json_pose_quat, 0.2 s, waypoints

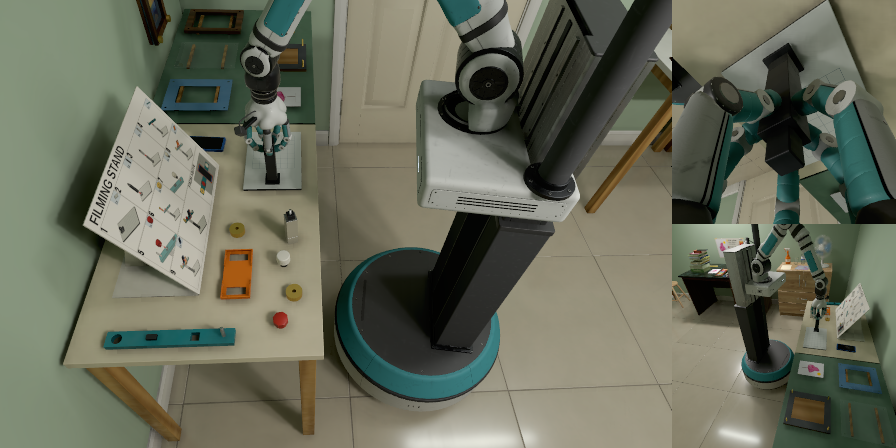R 517 -55 895, 0 0 -100, 23 -97 1, 21, tips 0 -17 145, 18 -3 145, 4 19 144, -7 18 144, -17 -4 145. Base. Camera 290 772 1647, 3 -62 -78, -99 -11 5
{"arm": {"position": [0.517, -0.055, 0.895], "rotation": [0.003, 0.994, 0.114, 0.001], "gripper": 0.021, "thumb": [0.000, -0.017, 0.145], "index": [0.018, -0.003, 0.145], "middle": [0.004, 0.019, 0.144], "ring": [-0.007, 0.018, 0.144], "little": [-0.017, -0.004, 0.145]}, "base": [0.000, 0.000, 0.000]}

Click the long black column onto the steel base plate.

{"arm": {"position": [0.517, -0.055, 0.885], "rotation": [-0.002, 0.994, 0.114, -0.001], "gripper": 0.037, "thumb": [0.000, 0.023, 0.110], "index": [-0.029, 0.009, 0.093], "middle": [-0.018, -0.024, 0.095], "ring": [0.016, -0.022, 0.097], "little": [0.030, 0.009, 0.093]}, "base": [0.001, 0.000, 0.000]}
